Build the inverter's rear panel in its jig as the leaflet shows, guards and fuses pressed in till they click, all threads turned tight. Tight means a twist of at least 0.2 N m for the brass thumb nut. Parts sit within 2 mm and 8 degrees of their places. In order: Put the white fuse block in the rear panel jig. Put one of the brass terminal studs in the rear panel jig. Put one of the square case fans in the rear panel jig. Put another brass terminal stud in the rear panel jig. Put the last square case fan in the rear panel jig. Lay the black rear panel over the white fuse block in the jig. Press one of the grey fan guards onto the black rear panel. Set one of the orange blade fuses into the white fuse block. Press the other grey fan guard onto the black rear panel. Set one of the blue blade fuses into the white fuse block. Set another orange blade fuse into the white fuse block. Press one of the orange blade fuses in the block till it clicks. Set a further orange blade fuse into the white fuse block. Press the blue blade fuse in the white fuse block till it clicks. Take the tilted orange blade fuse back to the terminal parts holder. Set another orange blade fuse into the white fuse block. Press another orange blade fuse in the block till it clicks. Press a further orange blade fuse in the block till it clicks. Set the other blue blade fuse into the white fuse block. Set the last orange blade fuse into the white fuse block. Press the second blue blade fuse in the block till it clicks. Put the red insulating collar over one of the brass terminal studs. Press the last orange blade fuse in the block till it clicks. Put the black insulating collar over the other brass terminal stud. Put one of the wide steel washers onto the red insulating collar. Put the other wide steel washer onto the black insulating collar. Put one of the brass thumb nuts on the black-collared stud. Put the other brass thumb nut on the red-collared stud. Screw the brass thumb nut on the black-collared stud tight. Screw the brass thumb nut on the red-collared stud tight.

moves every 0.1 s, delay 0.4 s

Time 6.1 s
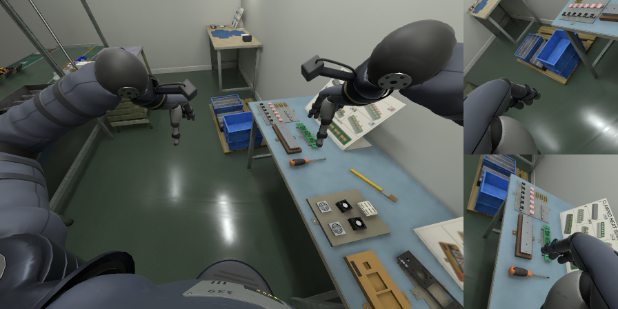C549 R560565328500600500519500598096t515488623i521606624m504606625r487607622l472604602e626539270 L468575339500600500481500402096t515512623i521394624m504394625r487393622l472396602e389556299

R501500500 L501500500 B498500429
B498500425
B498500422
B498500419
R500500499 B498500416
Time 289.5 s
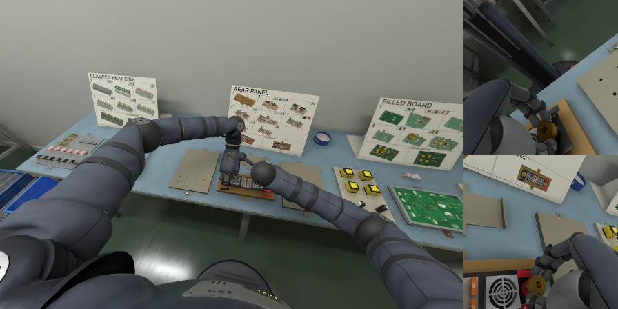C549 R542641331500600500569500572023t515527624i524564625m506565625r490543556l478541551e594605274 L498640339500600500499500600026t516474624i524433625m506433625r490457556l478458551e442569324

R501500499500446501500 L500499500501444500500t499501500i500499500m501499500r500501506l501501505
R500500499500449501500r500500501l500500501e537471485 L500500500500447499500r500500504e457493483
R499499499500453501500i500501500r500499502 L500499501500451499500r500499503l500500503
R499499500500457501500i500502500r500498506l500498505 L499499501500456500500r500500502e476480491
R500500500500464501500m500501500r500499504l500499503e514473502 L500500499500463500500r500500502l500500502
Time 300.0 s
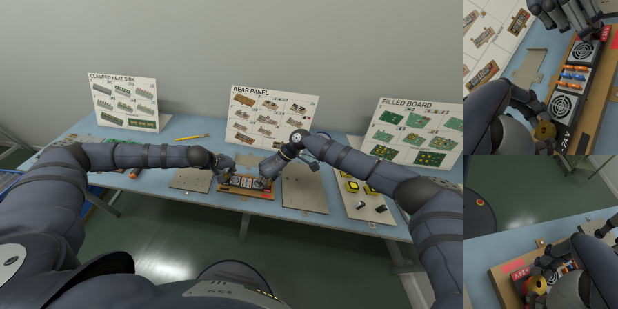C549 R542641331501600500403501478018t514531624i525562625m506564625r490540560l479540554e611577281 L498641339499600500412499452017t516470624i523437625m505439625r490460560l479460555e402571308

R500500501500532500500r500501499l500501499 L500500500500531499500i499507498l500499498
R500500500500533500500e511504485 L501499500500533499500m500507497r499499499e512520503
R500500500500535501500e507521481 L501499499500536500500l500499499
R499500500500538500500r499501499l500501499e501535478 L501500499500537500500t499484495i499508497m500508497r500498499
R500500500501543500500t502517495i499493498e491548477 L501500499500537500500t499485496m500507497
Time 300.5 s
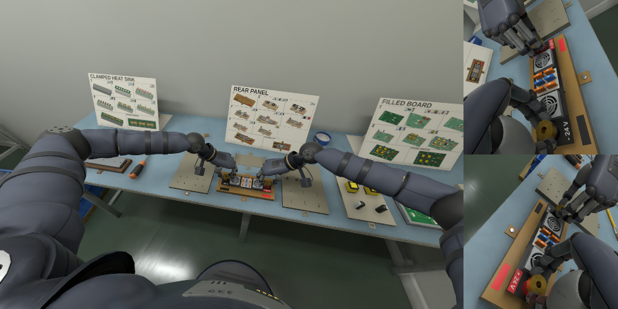C549 R542641331501600500407501536018t515530624i524563625m507564625r490541557l478541552e621574273 L498641340499600500400499508018t516471624i524437625m506438625r490459557l479459552e406567312

R501500501501548500500t502519494i499492498m499491496r500501499e484548481 L500499499499536500500t499486496i499507498
R501500501500551500500t503522493i498491498m499489496 L500499499500527500500t500494499i499502500m500503499r499500500
R501500501500552499500t503521493i498491497r500501500 L500500500500514500500t501500500i500499500m500499500r499501500
R501500501501548499500 L500500500500501500500t501501500i500498500m500498500
R501500501501541499500t503518494i498492497m500491496 L500500500500490500500t500502500i500496500m500496500
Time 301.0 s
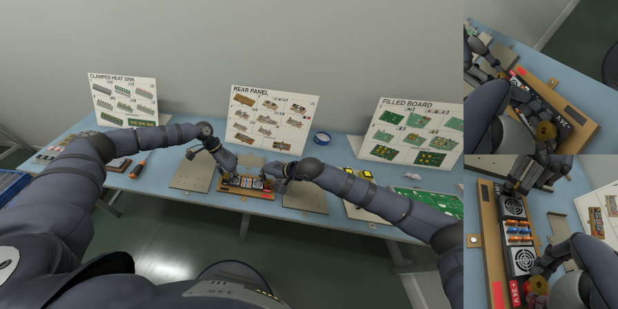C549 R542641331500600500458500591018t514530624i524562625m506564625r490542556l478542551e619592262 L498641339500600499425500567018t515471624i524437625m506438625r490457556l478458551e418573317

R501500500500528499500t502508498i499497499m500497498 L500500500500474501500t500503500i500496500m500496500
R502500500499515499500t501500500i500501500m500501500 L499501500500459501500t500503499i500496500m500496500
R502500500499503499500t501498500i500502500m500502500 L499500500500454500500i500498500m500497500r500500501l500500501
R502500500499494498500t501498500i500504500m500503500 L500500500501457500500t500501500m500497500r500501504l500501501e474489488
R501501500500487499500t501497500i500504500m500504500 L500500500501460500500i500499500l501502505
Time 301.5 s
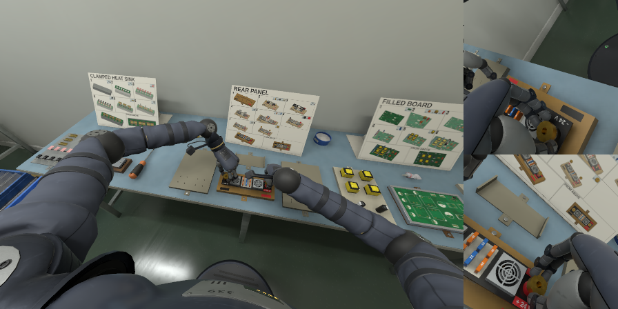C549 R542641331499600501526499597019t513529624i524562625m506564625r490543556l478542551e605606264 L498641339499600499414500551027t516475624i524433625m506434625r490458556l478458551e417573316

R500501500500477500500t501497500i500505500m500504500r500498503l500498503e520486496 L500500500500464500500r500501507l500501503
R500501500499470500500t501497500r500499504l500499503 L500500499500466500500t499500500l501502504e489502492
R500500500499466500500t501499500r500499503l501498506 L501499500500466500500r500500504l501502503
R500500499500464500500r500499506l501500504 L500500500500464500500l501501503
R500500499500462500500l500500503 L500500500500463500500r500500502
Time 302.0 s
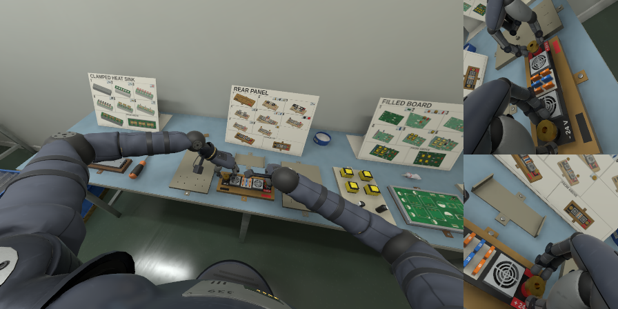C549 R542641332500600501509499600028t514525624i524567625m506569625r490542557l478542551e609603264 L498641340499600500401499485031t516477624i524431625m506430625r490459561l478460555e404569310

R500500500500460500500r500499505l500500502e517473504 L500500501501460500500l500500501
R500500500499457501500r500500502 L500500501501457500500l500500501
R500500500499455501500e509462518 L500500501501456500500
R500500500499457501500r500500501l500500501e503462523 L500500501500458501500l500499501
R501499501500459500500 L500500500500459501500
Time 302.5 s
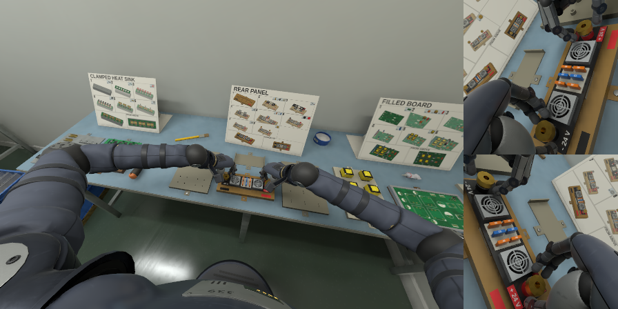C549 R542641332501600501445500583031t515524624i524569625m506570625r490540565l478540557e619591263 L498641339500600499432499427031t515477624i524430625m506430625r490460566l479461558e403577307

R500500500500458500500 L499500500500461501500
R499499499499454501500l501499501 L500501499500463501500e533517507
R499499499499450501500 L500501499500471501500
R499499500499448500500 L500500500500485502500
R499500500500448499500e462496533
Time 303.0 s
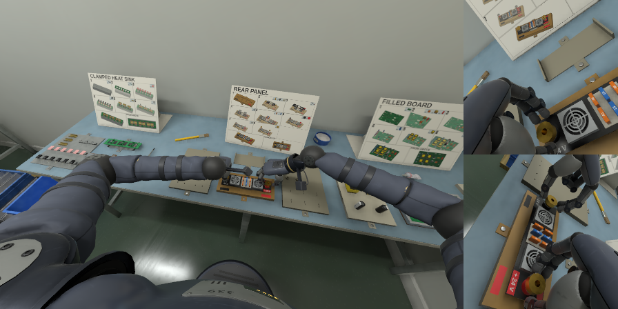C549 R542641332501600501402501519031t515524624i524569625m506570625r490540566l478540559e619579273 L498641340501600500501500400031t515477624i524430625m506430625r490460566l478461559e416590309

R499500500500448499500
R499500499499447499500e457489530
R500500499499447499500
R501499500500450499500e463488521
R501500500500457499500
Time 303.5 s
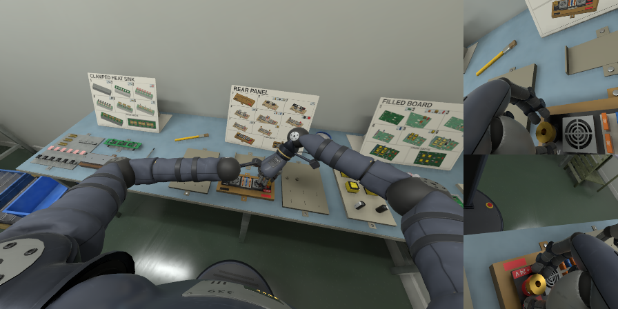C549 R542641331500600501433500426031t515524624i524569625m506570625r490540566l479539560e602579288 L498641340500600500527500404031t515477624i524430625m506430625r490460566l478461560e424593310

R501499500500468499500
R500500500500484499500
R500500500 L500500500
R501500500500500499500
hold
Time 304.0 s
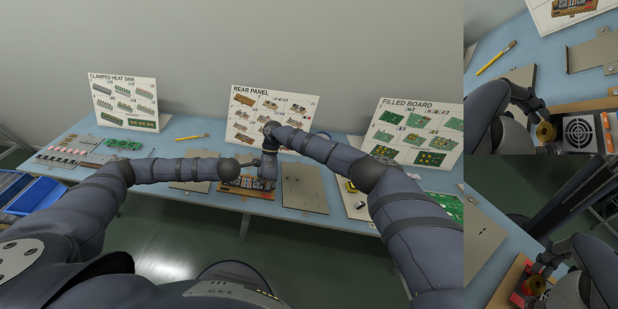C549 R542641331499600500502500400031t515524624i524569625m506570625r490540566l479539560e585574297 L498641340499600500527500404031t515477624i524430625m506430625r490460566l478461560e424593310

R500500499500498499500t500505500i499496500m500496500 L500500500500498500500t500496500i500504500m500505500
R500500499500495500500 L500500499500495500500
R500500499500494500500t500505500i500496500m500496500 L500500499500494499500t500496500i500504500m500505500
R500500500500496500500t500499500i500496500m500496500 L500500500500496500500t500496500i500504500m500505500
Rt500499500i500496500m500496500 Lt500501500i500504500
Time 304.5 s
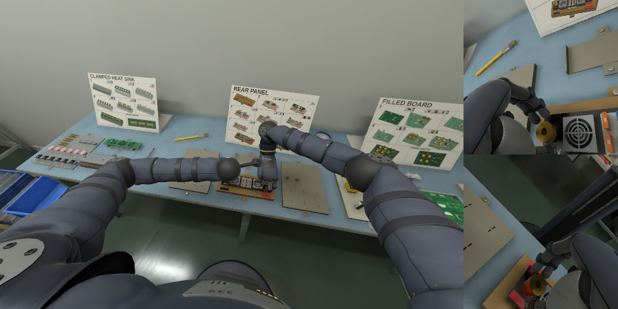C549 R542641331501600500505500400026t515526624i524567625m506568625r490540566l479539560e584574298 L497641340499600500529500404027t515475624i524432625m506433625r490460566l478461560e424593310

Rt500502499i500501500m500501500 Lt501500500i500502500m500501500
R500500500500504500500t501510498i499498499m500498499r500500499l500500499 L500500500500505500500t501492498i499502499m500502498r500500499l501500499
R500500500500511500500t501517495i499495498m500494497r500500497l500500497 L500500500500514500500t502482495i499505498m500506497r500500497l501500497
R500500499500521500500t501514497m500494498l501500497e511500497 L500500500500526500500t502477493i498508497m500509496
R499499499500531500500t502514496i499494498m499493497r500500497 L500499500500539499500i499509497r500500497l501500497
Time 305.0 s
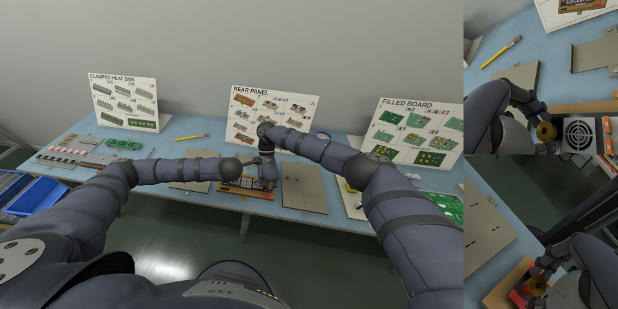C549 R542641331500600500509500400022t515527624i524564625m506565625r490540566l479539560e583574298 L498641340500600500533500406022t515474624i524437625m506437625r490460566l478461559e426594310

R499499499500537500500t503516495m499492497r500500497l501501497 L500499501500547499500i499510497r500500497e460473494
R499499499500539501500t505519494i499493498m499491496r500500497 L500499500500550499500l501499498
R499499500500534501500t506521493m500491496r500500497l500500498 L501499500500550499500r500500497l500500498
R499499500500525501500i498492498r500500497l500500498 L501499500499549499500i498509497l500500498
R499499500500515500500l500500498 L501499499499546499500r500499497l500500498e486468503
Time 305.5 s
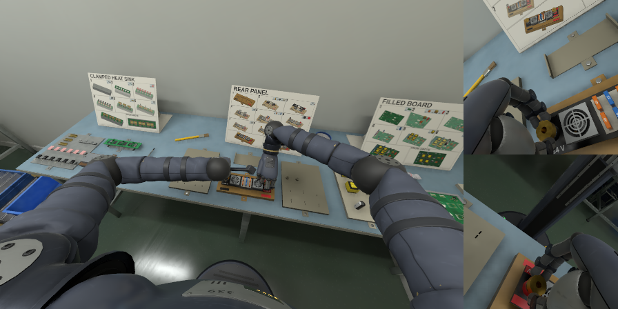C549 R542641331501600500461500408018t512530624i524562624m506564624r490540562l479540555e590575295 L498641340499600500471499404018t515471624i524437625m507439624r490460562l479461555e412586308

Rt508520494r500501497l500501498 L500499499500540499500t501481494i498508498m499507497r500499497l500499498
L500499500500535499500m499508497
L500499500500533499500i499509497r500499498l500499499
Rt509520493i498492497r499501499l500501499 L500499500500533499500t500482494i499509497m500507497l500499499
L500499500500533499500t498486496i500507498m500504499r500499499
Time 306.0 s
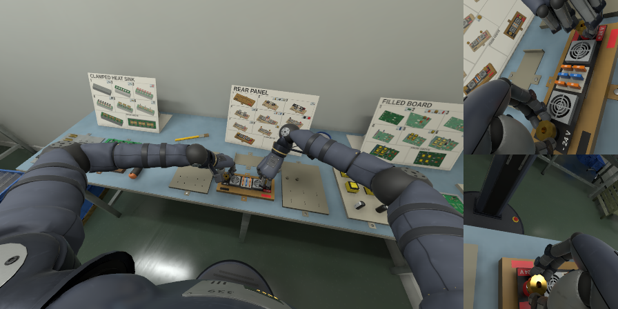C549 R542641331501600499434500425017t511531624i524562625m506564624r490540558l479540552e599577290 L497641339499600500410499456018t516471624i523437625m506439624r490459558l479460552e402571308

L501499500500535499500r500498499e513513505
Rt510520493r500502499 L501499499500541500500t497485495i499508498m500505498e520522506
L500499499499543500500t497482494i498509497m500506497
L500499499499534499500t497480493i498511497m500507497
L501499499500522500500
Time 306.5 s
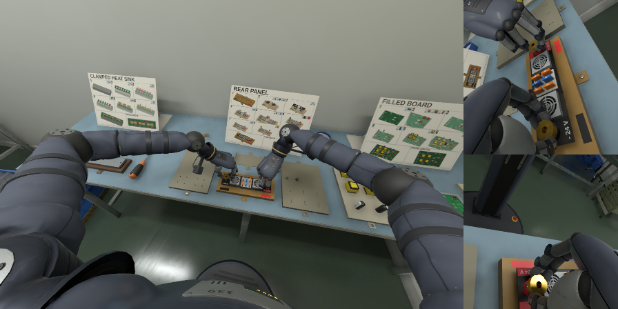C549 R542641331501600499434500425017t512531624i524562624m506564624r490541556l478542551e599577290 L498641340500600500400500509018t517471624i524436625m506439625r490458556l478458551e406569312

R499499499501501500500 L500499498500511500500t495480493
Rt510520493i497491497
hold
Lt493481493
R499499500500502500500 L500499499500503501500
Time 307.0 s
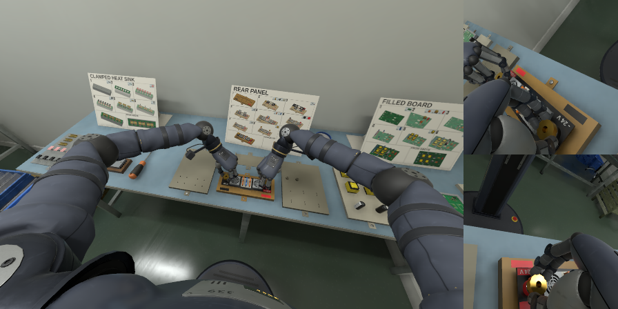C549 R542641331501600500433500426017t513531624i524562625m506564624r490543556l478542551e599577290 L498641340500600500417501556017t519470624i524436625m505440624r490457556l478458551e416575315

R499499500500509500500 L500499499500510500500t492481493
R499499499500516501500 L500499499500516500500
R499499499501519501500 L500499499500519500500
R499499500501518500500e515499491 L501499499500518500500e517497508
R499499500500515500500 L500499499500515500500t492481493
